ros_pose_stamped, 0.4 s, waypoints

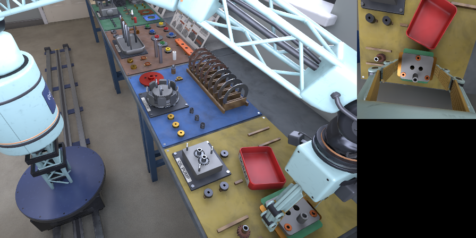R 701 -827 30, 0 0 -100, 100 1 0, 127. Camera 344 -944 584, 29 66 -69, 92 -40 0
pose: {position: {x: 0.7012, y: -0.8269, z: 0.0304}, orientation: {x: -0.702, y: -0.712, z: -0.002, w: 0.002}}
gripper: {position: 0.1269}

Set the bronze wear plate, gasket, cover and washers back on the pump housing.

pose: {position: {x: 0.7004, y: -0.8266, z: 0.0996}, orientation: {x: -0.705, y: -0.709, z: -0.001, w: 0.000}}
gripper: {position: 0.1174}
